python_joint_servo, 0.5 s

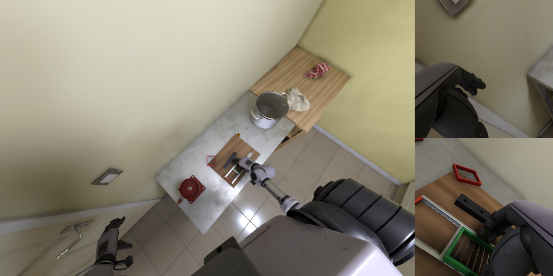R joints -31 12 89 39 -22 -38, 222 -313 32, 3 1 -100, 96 27 3, 63, tips 15 6 124, 24 84 126, 5 84 125, -12 43 56, -28 40 51. L joints -55 48 131 -3 -40 51, 255 371 280, 0 0 -100, -100 0 0, 96, tips 15 12 123, 26 -105 124, 5 -106 125, -16 -106 122, -40 -102 103. Torso joints 778. Base. Head -32 69. Camera 207 -30 1005, 31 -19 -93, -53 -85 0
right.servo_j([-0.549, 0.208, 1.553, 0.682, -0.382, -0.657])
right.gripper.move(0.063)
right.move_thumb(0.015, 0.006, 0.124)
right.move_index(0.024, 0.084, 0.126)
right.move_middle(0.005, 0.084, 0.125)
right.move_ring(-0.012, 0.043, 0.056)
right.move_little(-0.028, 0.040, 0.051)
left.servo_j([-0.965, 0.846, 2.287, -0.047, -0.689, 0.882])
left.gripper.move(0.096)
left.move_thumb(0.015, 0.012, 0.123)
left.move_index(0.026, -0.105, 0.124)
left.move_middle(0.005, -0.106, 0.125)
left.move_ring(-0.016, -0.106, 0.122)
left.move_little(-0.040, -0.102, 0.103)
torso.move(0.778)
base.move(0.000, 0.000, 0.000)
head.move(-0.557, 1.201)

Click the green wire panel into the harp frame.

right.servo_j([-0.565, 0.201, 1.603, 0.575, -0.432, -0.558])
right.gripper.move(0.043)
right.move_thumb(0.015, 0.017, 0.124)
right.move_index(0.023, 0.076, 0.126)
right.move_middle(0.005, 0.076, 0.125)
right.move_ring(-0.012, 0.040, 0.066)
right.move_little(-0.027, 0.038, 0.060)
